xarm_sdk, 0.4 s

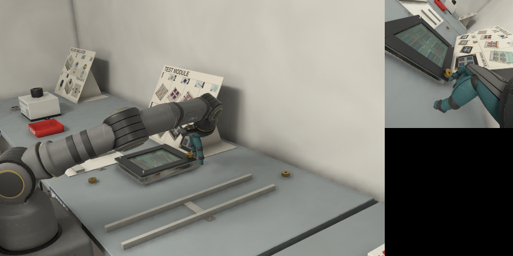R 608 115 53, 0 1 -100, 27 96 1, 39, tips 12 5 104, 10 76 105, 5 36 62. Base. Camera -78 -994 565, 50 81 -30, 84 -54 -8
arm.set_servo_cartesian([608.5, 114.6, 53.4, 179.6, 0.1, 164.3])
arm.set_gripper_position(408)
arm.move_thumb(12.5, 4.7, 104.3)
arm.move_index(10.0, 75.8, 104.7)
arm.move_middle(5.4, 36.1, 62.2)
base.move(0.0, 0.0, 0.0)

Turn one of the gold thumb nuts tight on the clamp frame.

arm.set_servo_cartesian([585.1, 129.4, 53.3, 179.7, -0.1, 164.9])
arm.set_gripper_position(383)
arm.move_thumb(12.5, 4.8, 104.3)
arm.move_index(14.5, 70.2, 105.2)
arm.move_middle(5.4, 36.2, 62.3)
base.move(0.0, -0.1, 0.0)
